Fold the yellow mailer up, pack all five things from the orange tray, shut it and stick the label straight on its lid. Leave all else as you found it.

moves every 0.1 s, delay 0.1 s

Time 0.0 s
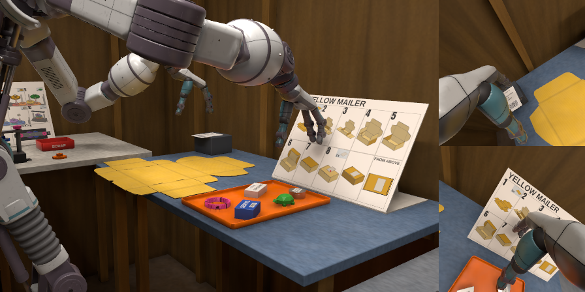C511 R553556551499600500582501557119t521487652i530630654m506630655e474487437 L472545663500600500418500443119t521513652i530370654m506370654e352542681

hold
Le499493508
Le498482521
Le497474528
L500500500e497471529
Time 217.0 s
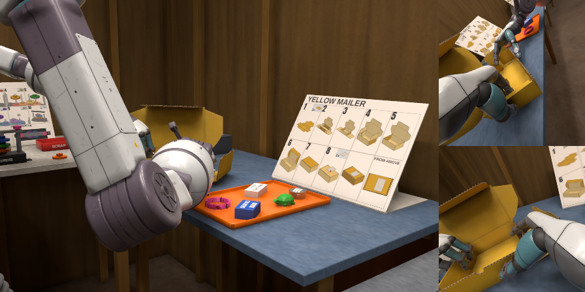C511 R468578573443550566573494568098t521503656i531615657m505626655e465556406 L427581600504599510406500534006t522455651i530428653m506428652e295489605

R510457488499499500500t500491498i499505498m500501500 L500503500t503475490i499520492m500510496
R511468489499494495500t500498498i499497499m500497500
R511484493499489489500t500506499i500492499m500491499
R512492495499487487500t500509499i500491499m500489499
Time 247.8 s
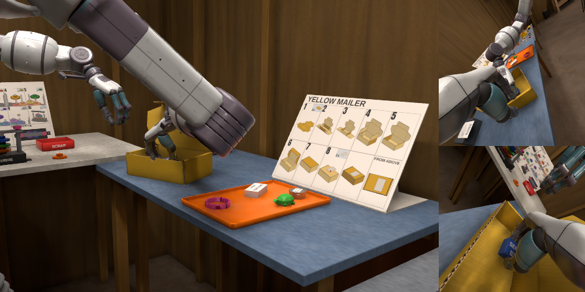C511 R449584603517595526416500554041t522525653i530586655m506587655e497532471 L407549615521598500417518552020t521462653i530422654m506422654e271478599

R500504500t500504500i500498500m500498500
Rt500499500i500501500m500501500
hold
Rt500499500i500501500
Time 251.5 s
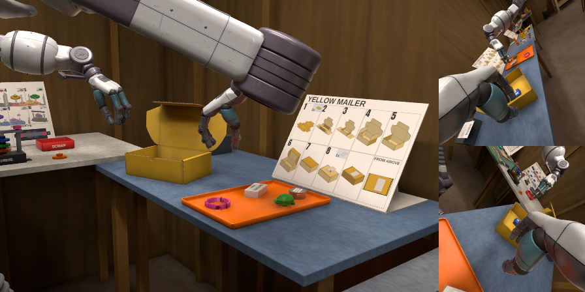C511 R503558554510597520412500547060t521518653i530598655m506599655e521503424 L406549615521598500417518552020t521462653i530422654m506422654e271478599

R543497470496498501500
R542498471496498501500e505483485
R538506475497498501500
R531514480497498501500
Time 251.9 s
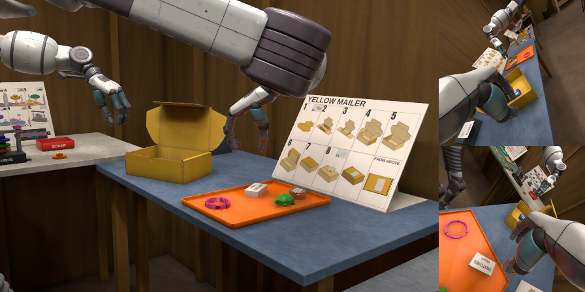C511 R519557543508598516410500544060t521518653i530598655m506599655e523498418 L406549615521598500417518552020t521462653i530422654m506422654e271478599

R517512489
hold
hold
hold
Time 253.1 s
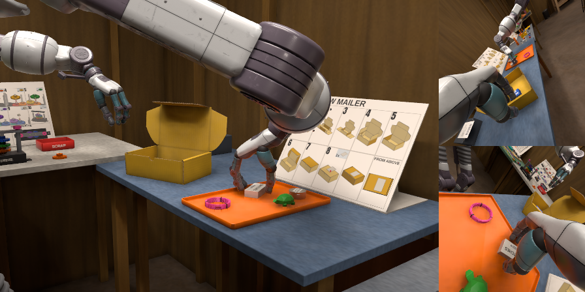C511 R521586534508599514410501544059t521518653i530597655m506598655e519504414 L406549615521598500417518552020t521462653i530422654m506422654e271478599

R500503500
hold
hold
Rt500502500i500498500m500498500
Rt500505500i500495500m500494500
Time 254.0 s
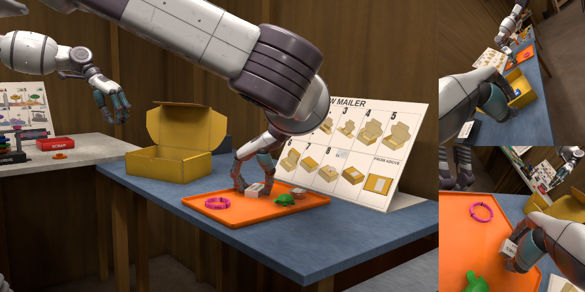C511 R521586535507599514410500544048t521524654i529594655m506590655e519505414 L406549615521598500417518552020t521462653i530422654m506422654e271478599

Rt500504500i500495500m500494500
Rt500504500i501494500m500494500
Rt500505500i501494500m500494500
Rt500500499i500494500m500500499
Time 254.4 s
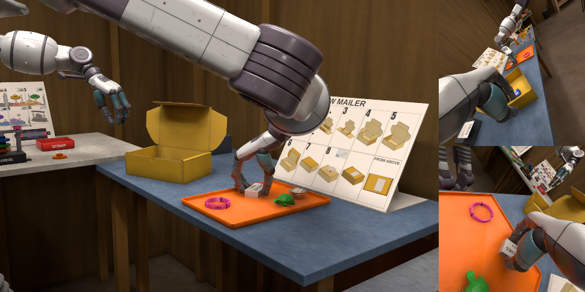C511 R521586535507599514410500544041t522527654i530591655m506585655e519505414 L406549615521598500417518552020t521462653i530422654m506422654e271478599

Ri500494500
Ri500493499
Ri500493500
Ri500493499
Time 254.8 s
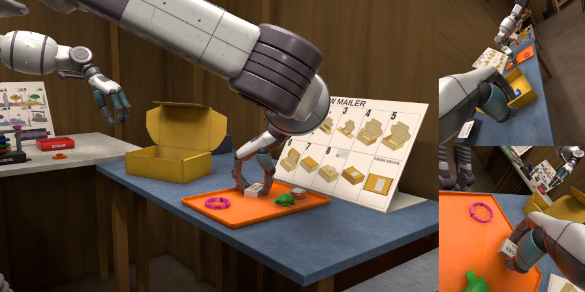C511 R521586535507599514410500544039t522526653i530585655m506586654e519505414 L406549615521598500417518552020t521462653i530422654m506422654e271478599

Rt500503500i500498499
R501499500t500509499i500495498m500498499
R501482500t501514498i500493498m500496499
R500462500t501514497i500492498
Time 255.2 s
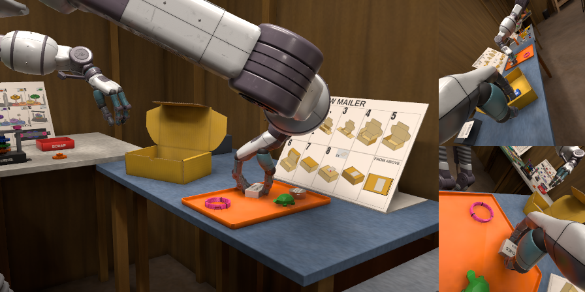C511 R521584534507599514410500544036t521528653i530584654m505585654e519504413 L407549615521598500417518552020t521462653i530422654m506422654e271478599

R500451500t501511498
R496453502499501500500t501508499i500494499m500498500
R488460511t501509499i500493499m501497500
R478470519500502501500t501508499i500494499e504496511
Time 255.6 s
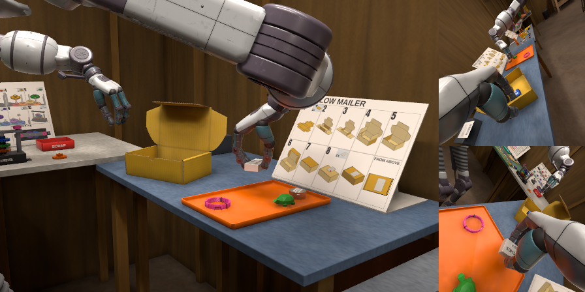C511 R519564536509599514411501545036t521528653i530584654m506585654e522497412 L406549615521598500417518552020t521462653i530422654m506422654e271478599

R470484527500502501500t501510498i500493498e502504518
R467494531500502500500t501508499i500494499
R464499532500502500500m500498499
R463499532
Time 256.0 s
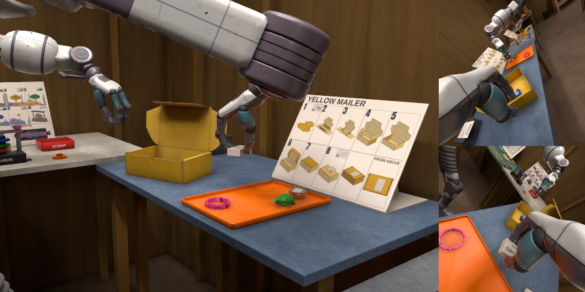C511 R507560547508599513412501548036t521528653i530584655m506585655e522499419 L406549615521598500417518552020t521462653i530422654m506422654e271478599

R464498532501502501500t501510498m500497498
R464500531t501509499
R464500531501502500500t501509498
R464499532t502511498i499493498e494513532
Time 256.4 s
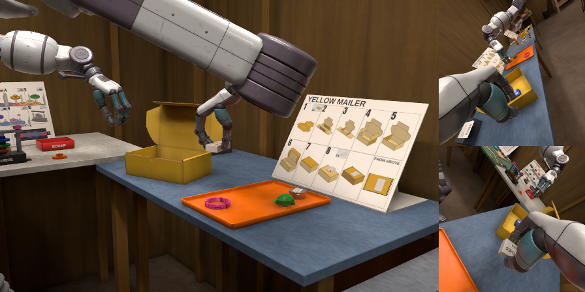C511 R491559561508599513413500550036t521528653i530584655m506585654e520506431 L406549615521598500417517552020t521462653i530422654m506422654e271478599

R463500531500502500500t502512497i499492498e494512533
R463502531500502500500t502513497m500496499e491513533
R462505530501502500500e489515532
R463506529
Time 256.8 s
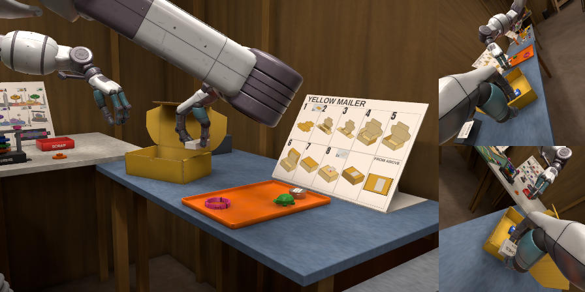C511 R473560576509599513415501553035t522529653i529584655m506585654e516514450 L407549615521598500417518552020t521462653i530422654m506422654e271478599

R465513524
R471514522
R483510513
hold
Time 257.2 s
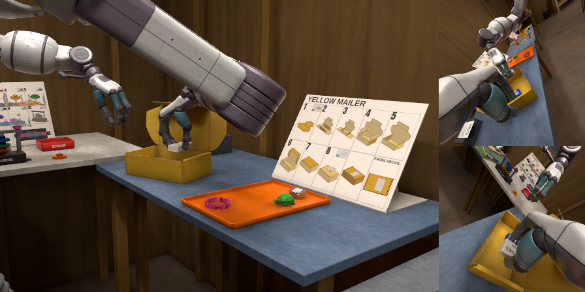C511 R461565585509599513415501553035t522529653i529584655m506585654e511519460 L406549615521598500417518552020t521462653i530422654m506422654e271478599

hold
Rt500508499i500494499m500498500
hold
Rm500498499
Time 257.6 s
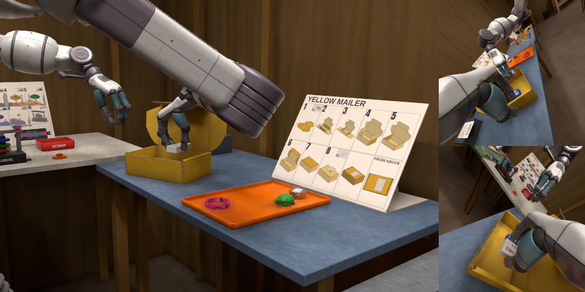C511 R461565585509599513415501553036t522529653i529584655m506585654e511519460 L407549615521598500417518552020t521462653i530422654m506422654e271478599

R501509504
R504524510501500499500
R505535514502500499500
R506538514502500499500i500494498
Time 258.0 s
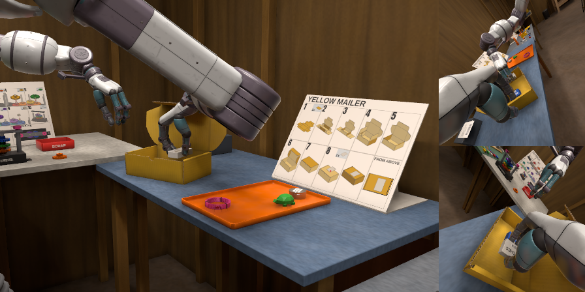C511 R463574589510598515415500553036t522528653i530584655m506585654e508523461 L406549615521598500417518552020t521462653i530422654m506422654e271478599

R504533510t501510498i500493498m500497499
R502523505501500499500t501512498i500492498m500496499
R500514501t501513497
R500510499t501510498i500493498m500497499
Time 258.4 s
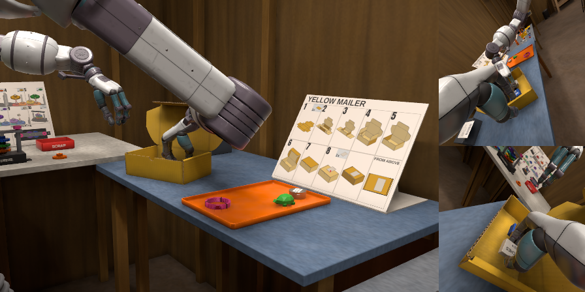C511 R464584592510598516415501553036t522528653i530584654m506585654e505526463 L407549615521598500417518552020t521462653i530422654m506422654e271478599

R500506499t501505499i500497499m500499499
R500502500t500499500i500499500m500500499
Ri500501500m500501500
Rt500499500
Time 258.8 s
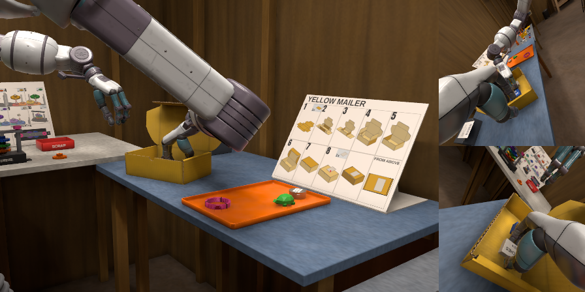C511 R464586591511598516415501553038t522527653i530585655m506585653e504527462 L407549615521598500417518552020t521462653i530422654m506422654e271478599

Ri500501500m500502501
Rt500499500i500501500m500502500
Rt500495500i500505500m500506500
Ri500507500m500508500
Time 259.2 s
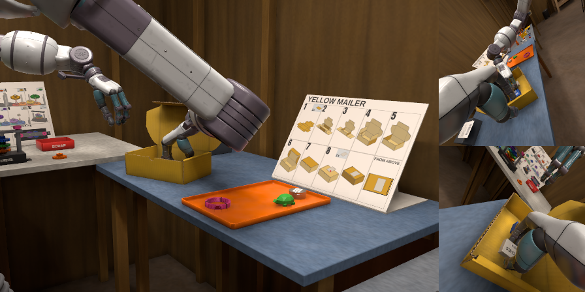C511 R464586591511598516415501553040t522526653i530586655m506587654e504527462 L406549615521598500417518552020t521462653i530422654m506422654e271478599

Rt500497500
Rm500503501
Rt500501500
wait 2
R499486499
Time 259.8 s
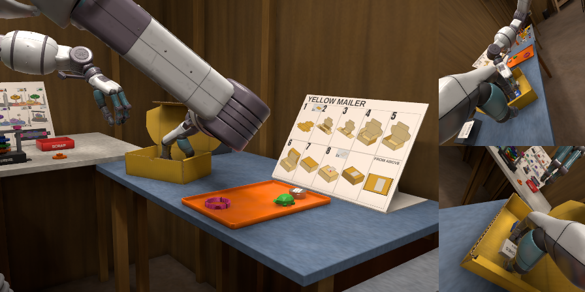C511 R464586591511598516415501553050t522523653i530593655m506594655e504527462 L406549615521598500417518552020t521462653i530422654m506422654e271478599

R498472497
R496465494
R493469489
R493469487e511488493
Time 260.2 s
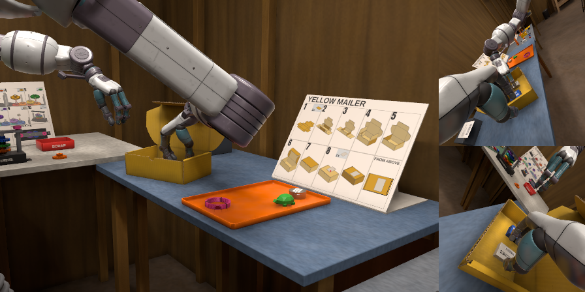C511 R462575589511598516415501553050t522523653i530593655m506594655e508523461 L406549615521598500417518552020t521462653i530422654m506422654e271478599

R496470486e512487491
R513477480e513486481
R531486473e515484470
R542489469
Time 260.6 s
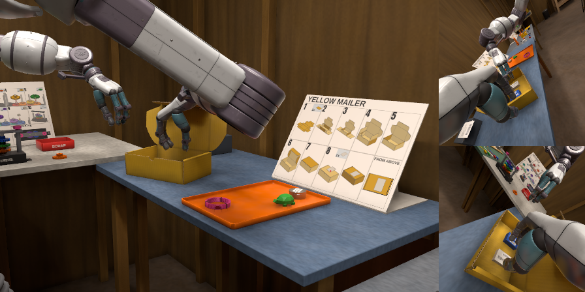C511 R465564582511598516415501553050t522523653i530593655m506594655e514517453 L406549615521598500417518552020t521462653i530422654m506422654e271478599

R543491468t500498500i500502500m500501500
R542492469499503501500t500497500i500503500m500503500
R541494469499506501500
R541497468498507501500
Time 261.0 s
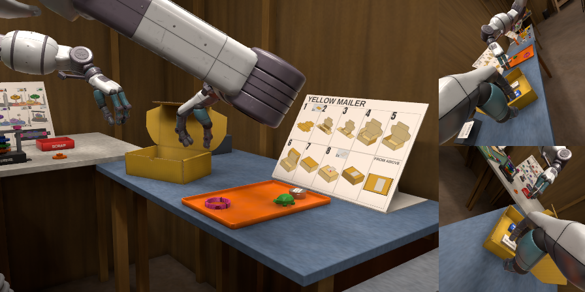C511 R483560568511598516417500556054t522521653i530595655m506595655e519509436 L407549615521598500417518552020t521462653i530422654m506422654e271478599

R541498467498507501500
R541499467498508502500
R542498467498508501500
R542498467498507501500e505476466
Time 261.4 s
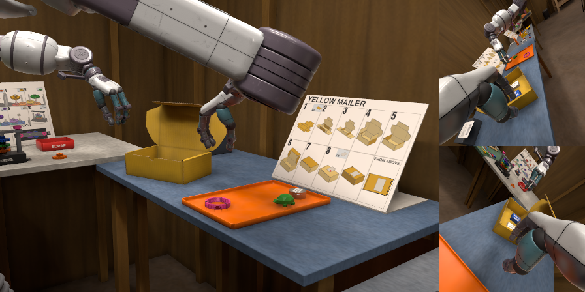C511 R501559554510599512424500565055t522520653i530596655m506596655e521501420 L406549615521598500417518552020t521462653i530422654m506422654e271478599

R541498468499507501500e504475468
R541498468499507501500
R541498467498508501500
R541498467498508501500
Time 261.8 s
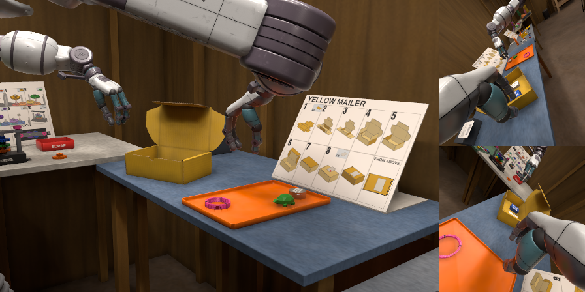C511 R516558541510599510430500571056t522520653i530596655m506596655e522493409 L406549615521598500417518552020t521462653i530422654m506422654e271478599

R541498468499507501500
R541498468499507501500
R540500468498507501500
R536508471498508501500
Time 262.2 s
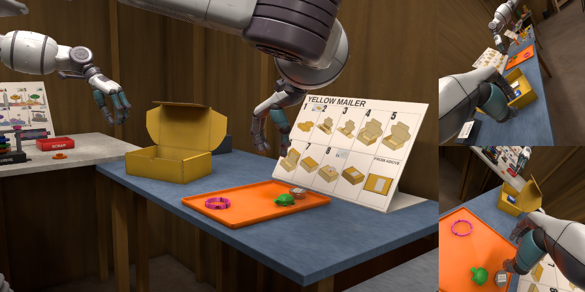C511 R536557525509599507440500580056t522520653i530596655m506596655e522482396 L406549615521598500417518552020t521462653i530422654m506422654e271478599

R529514478498507501500
R516511488499504501500
R505504496
hold
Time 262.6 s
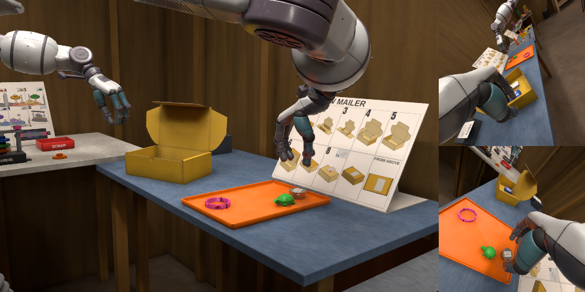C511 R546561518507600505446500584056t522520653i530596655m506596655e521480394 L406549615521598500417518552020t521462653i530422654m506422654e271478599

R499500500
R499502500
R493513497500501500500e500498498
R487526495e499499497
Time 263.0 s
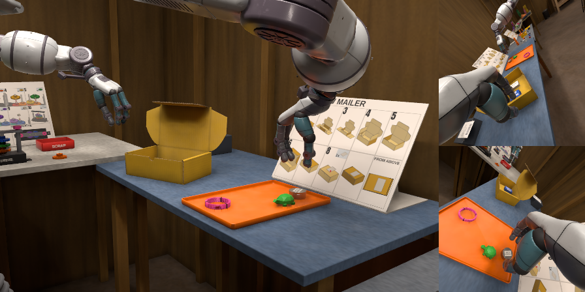C511 R546561517508600504446501584056t522520653i530596655m506596655e521480394 L406549615521598500417518552020t521462653i530422654m506422654e271478599

R484531494e497503495
R485531494500501500500
R489534495500501500500
R495533498
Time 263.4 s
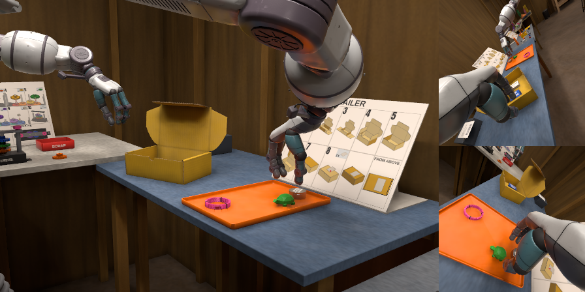C511 R539575514507600504448501585056t522520653i530596655m506596655e520483392 L406549615521598500417518552020t521462653i530422654m506422654e271478599

R498527499
R500519500
R500511500
R499508500
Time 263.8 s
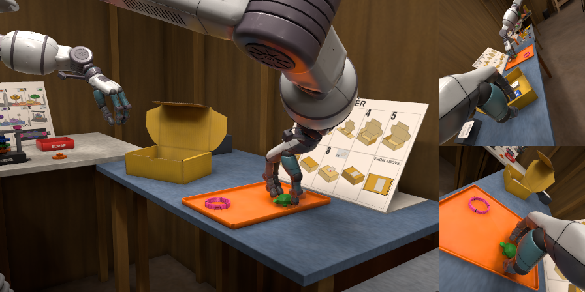C511 R539586514508600504448500585056t522520653i530596655m506596655e519488394 L407549615521598500417518552020t521462653i530422654m506422654e271478599

hold
hold
hold
Rt500504500i500497500m500496499
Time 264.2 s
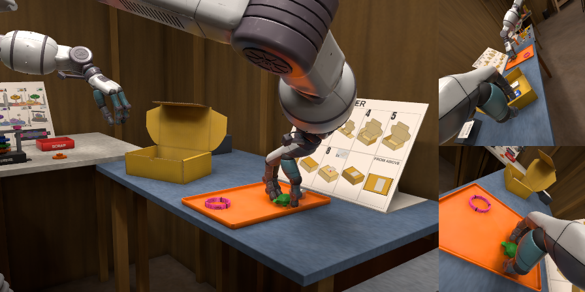C511 R539587514507600505448500585055t522520653i530595654m506596655e519489394 L406549615521598500417518552020t521462653i530422654m506422654e271478599

Rt500506500i500496500m500494499
Ri500496500m500495500
Rt500504500i500496500m500496500
Rt500503500i500495500m500496500
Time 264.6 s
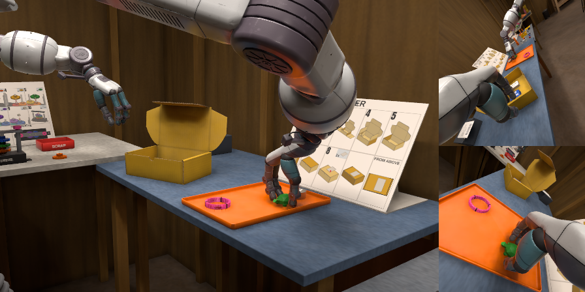C511 R538587515507600505448500585046t522526653i530594654m506591654e519489394 L406549615521598500417518552020t521462653i530422654m506422654e271478599

Rt500503500m500495500
Rt499503500i500495500m500496500
Rt499503500i500495500m500496500
Rt500503500i500495500m500495500
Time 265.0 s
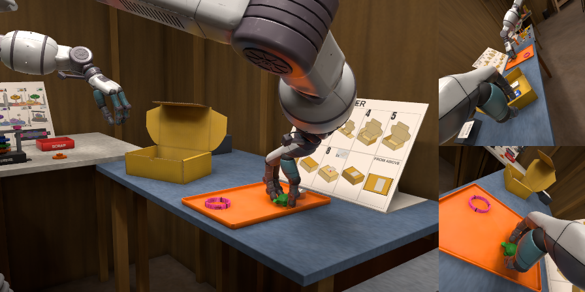C511 R538587515507600505448500585039t521529653i530591655m506586654e519489394 L406549615521598500417518552020t521462653i530422654m506422654e271478599

Rt500504500i500495500
Rt500499500i500494500m500501500
Ri500494500
Ri500494500
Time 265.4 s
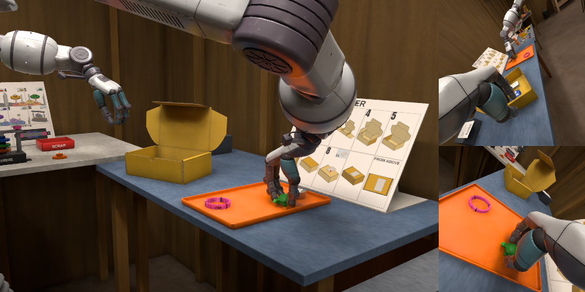C511 R538586515507600505448500585037t521529653i529587655m506585655e519489394 L406549615521598500417518552020t521462653i530422654m506422654e271478599

Ri500493500
Ri500493499
R501492499i501492499
R501472499t500502500i501497499
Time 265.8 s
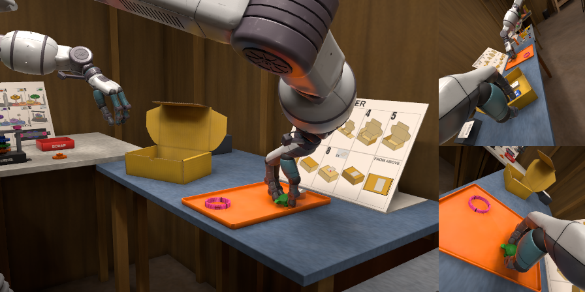C511 R538586514507600505448500585035t521528653i529581655m506586654e519489394 L406549615521598500417518552020t521462653i530422654m506422654e271478599

R501454500t501508499i500497499m500498499
R498449500t501512498i500495498m500496499
R491456506500499500500t501514497i499492498m500495499
R481464515500497500500t499499501i500500501m500499501
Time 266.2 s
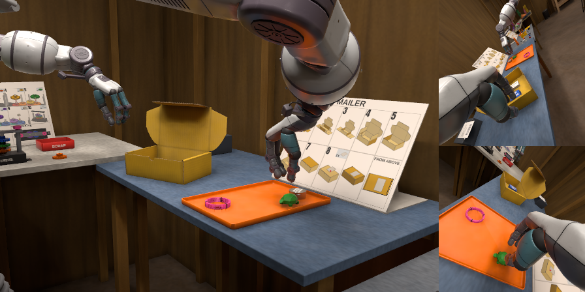C511 R537566515509600505447501585019t522539652i530574653m506582653e521477390 L406549615521598500417518552020t521462653i530422654m506422654e271478599

R471478522500495501500t499498502i500501502m500497501e504503510
R465490527500494501500t499498502i500500502m500497501
R462497530500494500500t500503500i500496500m500495500
R460499530500494500500t500506500i500494500m500495500
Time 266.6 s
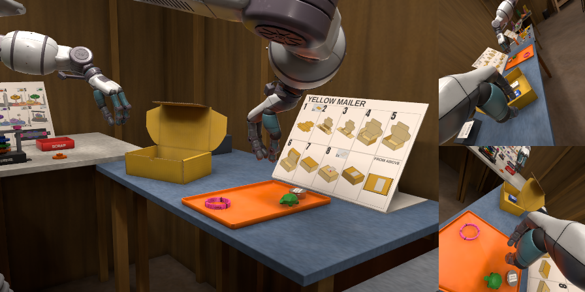C511 R523560526508600505441501580018t521538653i530573655m506579655e522482396 L407549615521598500417518552020t521462653i530422654m506422654e271478599

R460500529500494500500t500505500i500494500m500495500
R461500530500494500500t500504500i500495500m500495500
R461499530500494500500t500505500i500494500m500495500
R460499530501494500500t500505500m500495500
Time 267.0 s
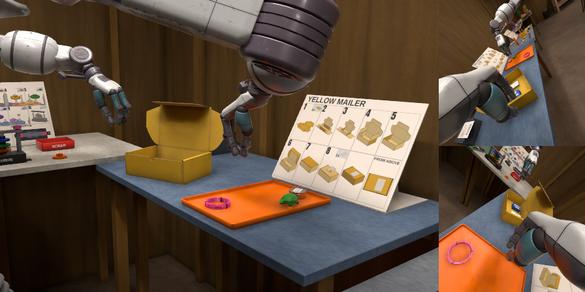C511 R506559539508600505434501575006t522543653i530567655m506573655e522494407 L406549615521598500417517552020t521462653i530422654m506422654e271478599

R460500530501494500500t500505500m500495500e499521531
R461500529500495500500t500505500m500495500
R461499530500495500500t500505500m500495500
R460500529500494500500t500505498i500496498m500498499
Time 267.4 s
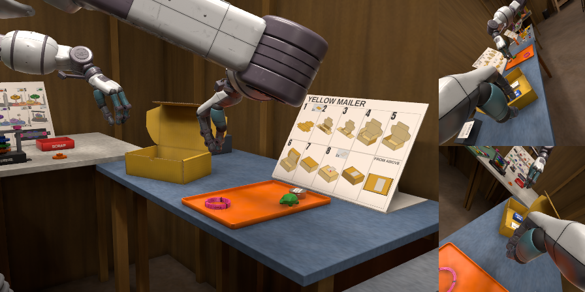C511 R489559552508600506428501569000t522549654i530565655m506567655e521503422 L406549615521598500417517552020t521462653i530422654m506422654e271478599

R460500529501494500500t501511496i500493497m500497498
R460500529501494500500t501513495i500491496m500496498
R460502529500494500500t502514495i499491496
R460502529500494500500t502513496
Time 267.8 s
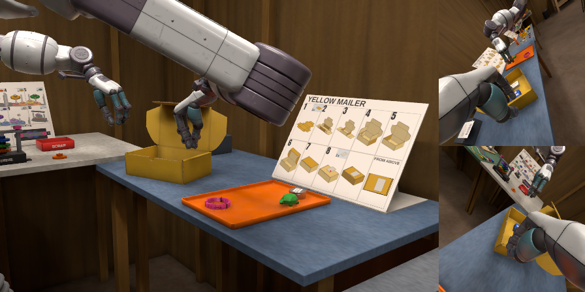C511 R472559564507599507422501562000t521552652i530564654m506563653e517512439 L406549615521598500417517552020t521462653i530422654m506422654e271478599

R460504528500494500500
R460504528501494500500t502512496e488513538
R459505527501495500500
R459504527501496500500
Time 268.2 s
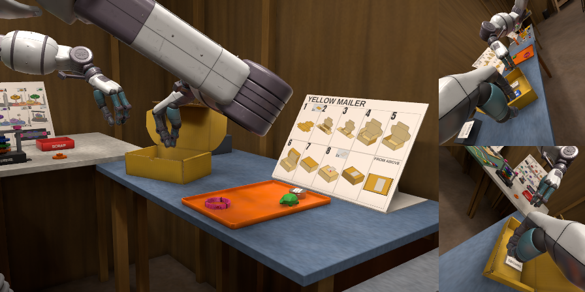C511 R456561575507599508417501556000t521552652i529565654m506563653e513517452 L406549615521598500417517552020t521462653i530422654m506422654e271478599

R461508526500497500500
R465511524
R474510517
R488506507
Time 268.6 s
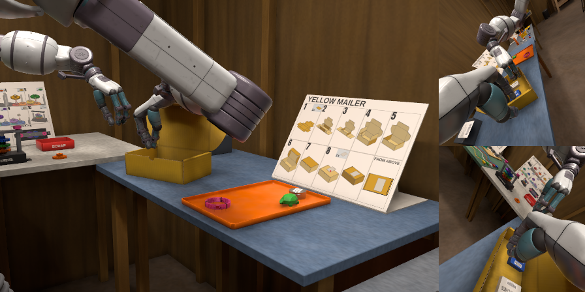C511 R440565586506599508415501553000t521552652i529565654m506563653e506523467 L406549615521598500417518552020t521462653i530422654m506422654e271478599

R498501501
hold
hold
hold
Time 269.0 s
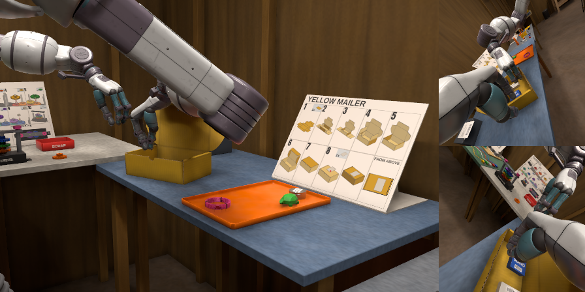C511 R439565587506599508415501553000t521552652i529565654m506563653e504524470 L407549615521598500417518552020t521462653i530422654m506422654e271478599

R520497492t502511496
R540494484t501501499i500500499m500507501
R549493479t501481502i501515502m500518502
R548494478t501469501i500526501m499533503
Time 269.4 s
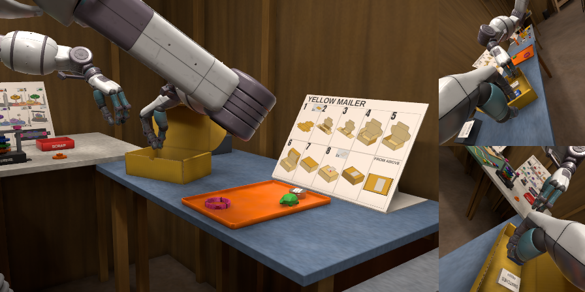C511 R452564581506599509415501553000t521550652i529568655m506570654e509521461 L406549615521598500417518552020t521462653i530422654m506422654e271478599

R547493479500502501500t500469501i500528500m500525500
R546493480499503501500i500520499m500517499
R546495479498505500500e514482470
R546495477498506500500e513481469
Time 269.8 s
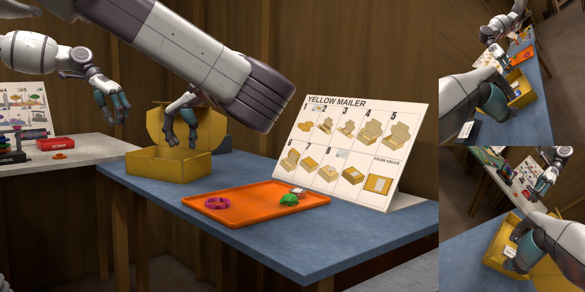C511 R472561572506600508418500557056t521520653i530596655m505596654e516514447 L406549615521598500417518552020t521462653i530422654m506422654e271478599

R545496474499506501500e511483466
R544497472499506501500
R543498471498507501500
R542497471499507501500
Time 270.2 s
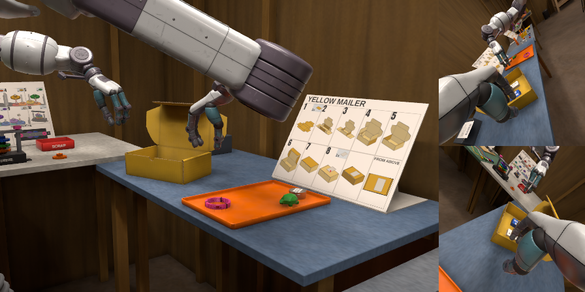C511 R491559560505600506423500564058t521519653i530597655m505597654e520507432 L407549615521598500417518552020t521462653i530422654m506422654e271478599

R541499470499506501500
R541499469498506501500
R541498470498507501500
R542498470499507501500e504478471
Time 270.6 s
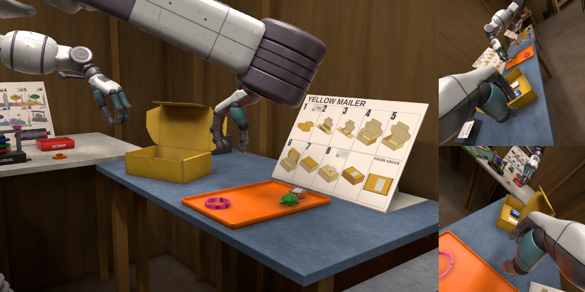C511 R509558547504600504430500572058t521519653i530597655m505597654e522499418 L406549615521598500417518552020t521462653i530422654m506422654e271478599

R542498469499506501500
R541498469499506501500
R541498470498506501500
R541498470498506501500
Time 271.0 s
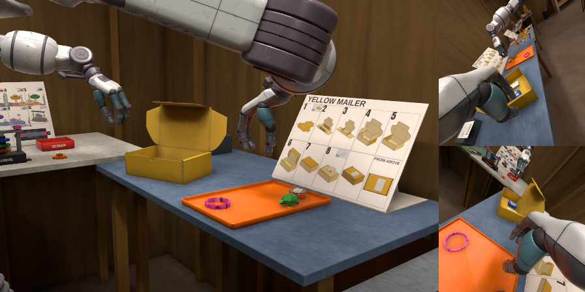C511 R525558535502600503436499577058t521519653i530597655m505597654e523492409 L406549615521598500417518552020t521462653i530422654m506422654e271478599

R542499469499507500500
R541500470499507500500
R535507474498506501500
R528514480498506501500e499493493
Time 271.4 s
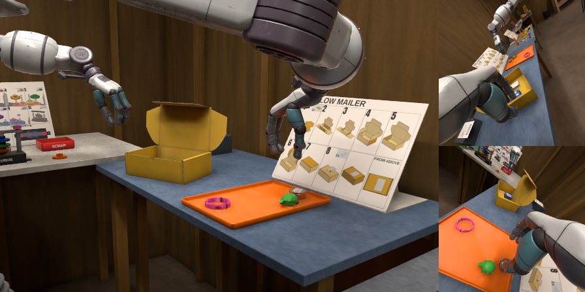C511 R544558521501600500445500583058t521519653i530597655m505597654e522485399 L406549615521598500417518552020t521462653i530422654m506422654e271478599

R516512488
R506504496
hold
hold
